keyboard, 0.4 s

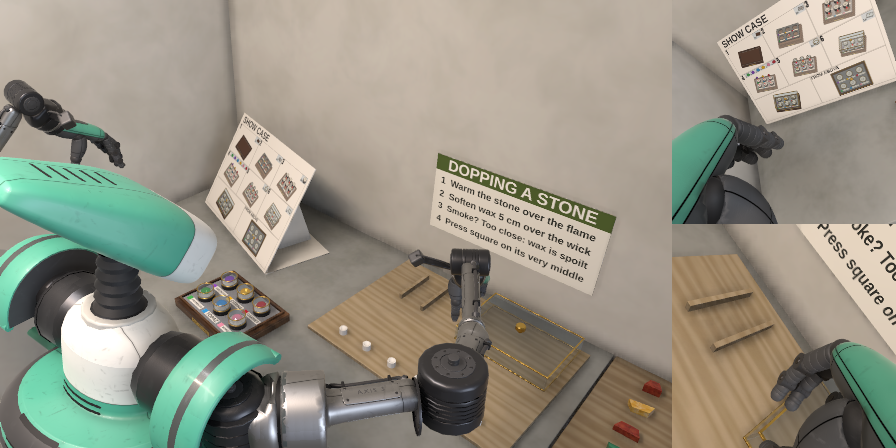R 271 836 995, 0 100 -1, 30 1 96, 33, tips 15 23 124, 24 71 125, 6 71 125, -10 40 66, -21 39 59. L -511 607 1165, 0 100 0, -59 0 -81, 96, tips 15 12 123, 21 -106 124, 4 -106 125, -13 -107 122, -28 -104 102. Base. Camera 932, 1 53 85, 100 -1 0

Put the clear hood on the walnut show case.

R> d63 f1 s9 e17
